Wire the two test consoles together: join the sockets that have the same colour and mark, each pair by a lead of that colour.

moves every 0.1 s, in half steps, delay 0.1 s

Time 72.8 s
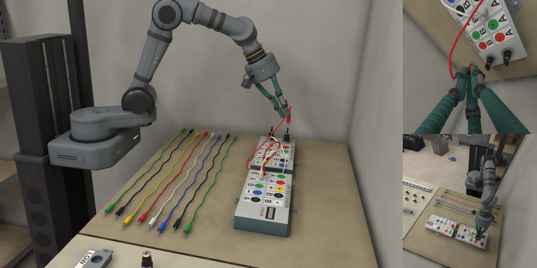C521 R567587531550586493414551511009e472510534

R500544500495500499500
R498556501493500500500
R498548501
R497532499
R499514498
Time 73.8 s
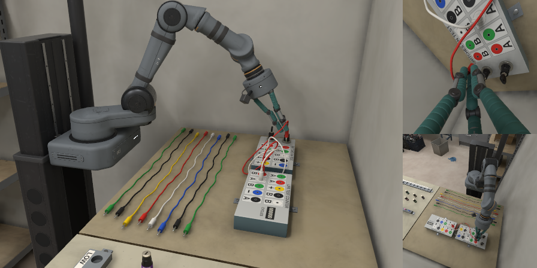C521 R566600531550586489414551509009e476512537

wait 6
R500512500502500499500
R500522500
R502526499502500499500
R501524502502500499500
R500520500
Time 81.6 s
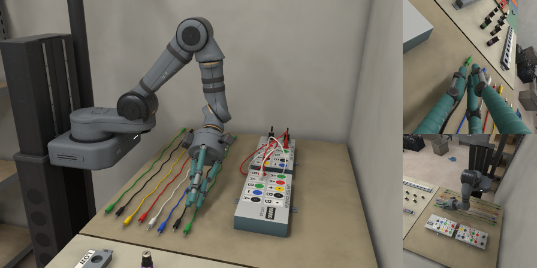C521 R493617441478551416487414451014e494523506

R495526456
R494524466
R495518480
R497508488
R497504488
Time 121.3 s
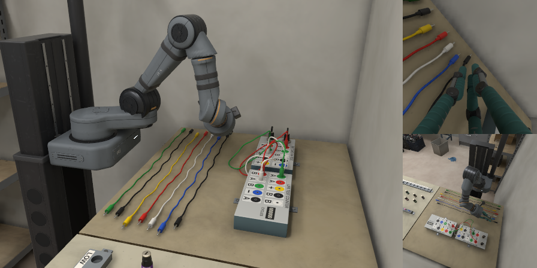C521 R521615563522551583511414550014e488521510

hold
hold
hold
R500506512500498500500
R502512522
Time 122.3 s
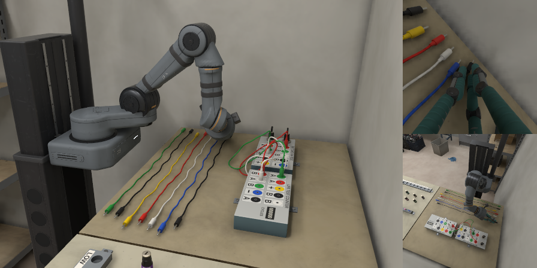C521 R522622573521550584512413549014e495527514

R503506512
R503504510
R501506506500500500486
R501508506
hold
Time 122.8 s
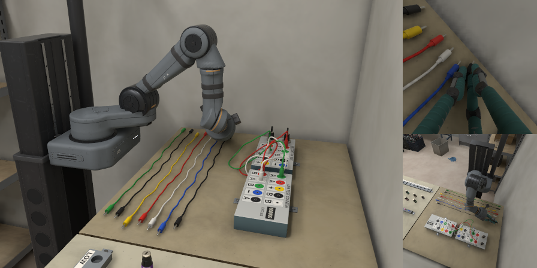C521 R523623574520550584512413548012e496528516

hold
hold
hold
hold
hold
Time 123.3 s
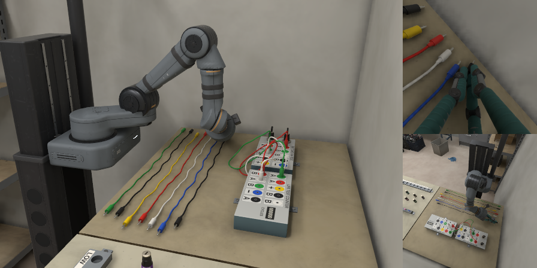C521 R523623574521549584512413548009e496529516

hold
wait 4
R500492504495496499500
R502476503490492495500
R501446502482486490500
R501422495475480485500
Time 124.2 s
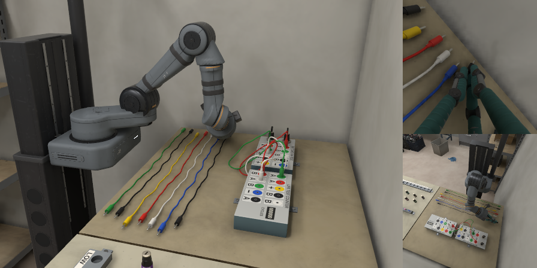C521 R523621575519552583509415552008e494525518

R507412484467474480500
R515414475465470477500
R523426461465468477500
R527440448463468478500
R535454437463468478500e486494504
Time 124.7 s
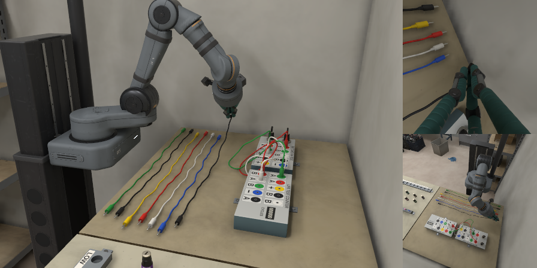C521 R526599570512573567479435573008e471509528

R541464429463468478500
R543474420463468478500
R544480415462468476500
R544480415462468476500
R547480416461470477500
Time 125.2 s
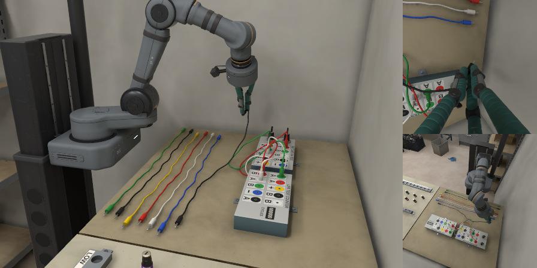C521 R536589550513590542445471578008e470509527

R547480416461470477500
R544482415462470476500
R544480415462470476500
R546480414462468476500
R545484417462468476500
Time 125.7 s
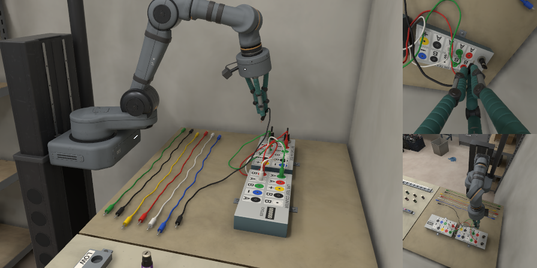C521 R549584526526596514422512561008e471509524

R543490420462470476500
R536504432463472478500
R527520448467474480500
R515528470477482486500
R504526488488490491500
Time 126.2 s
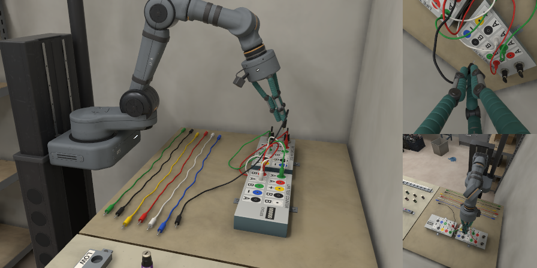C521 R560583507544589492415545528008e469509522

R499518498495496496500
hold
hold
R500500500
hold
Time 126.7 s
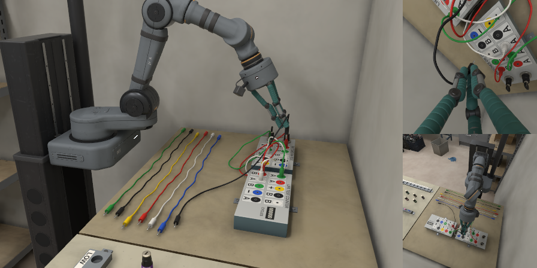C521 R560587505548587489416550521008e468508523

hold
hold
hold
hold
hold
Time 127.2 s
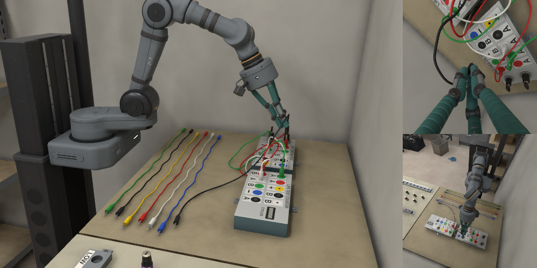C521 R560587505548587489416549521008e468508523

hold
hold
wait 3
R500512500
R500526500497500499500
R500544500
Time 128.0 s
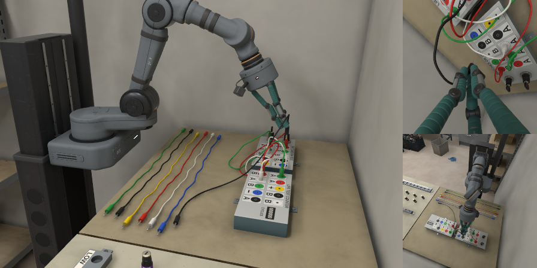C521 R560588505548587489416549521008e468508522

R498556501497500499500
R497548499
R497532499
hold
R500504500
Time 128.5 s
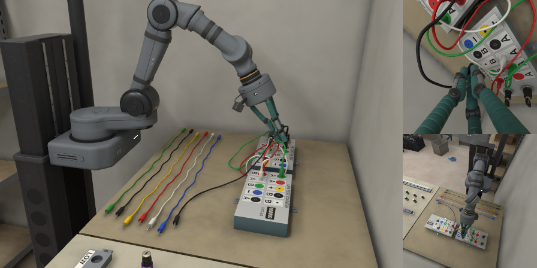C521 R560600505549586488416550520008e472509523

hold
hold
hold
hold
hold
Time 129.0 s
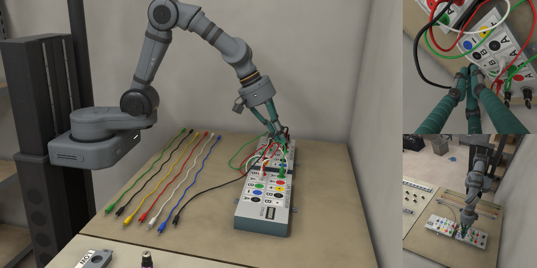C521 R560600505549586488416550520008e472509523

hold
hold
hold
R500502500
R500510500498500501500
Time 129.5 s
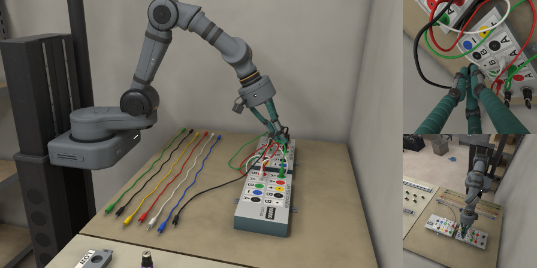C521 R560600505549586488416550520008e472509523

R502520499
R502524499
R500524500
R500520500
R500514500
